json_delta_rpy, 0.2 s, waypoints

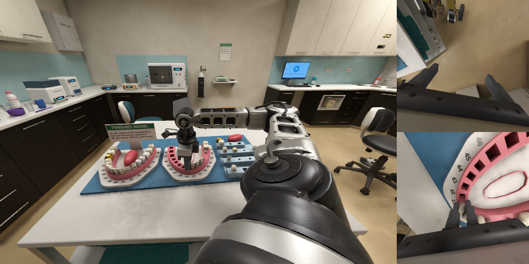R 343 -406 913, 1 -2 -100, 45 -89 2, 14. L 377 298 1240, 0 0 -100, 0 100 0, 110. Base. Head -58 28. Camera 88 -77 1287, 47 -75 -47, -85 -53 0

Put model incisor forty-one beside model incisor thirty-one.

{"right": {"grip": 0.21}, "left": {"position": {"x": 0.1, "y": -0.1, "z": 0.1}}, "base": {"forward": -0.5, "left": 0.0, "turn_left": 0.0}, "head": {"pan": 0.1, "tilt": 0.0}}
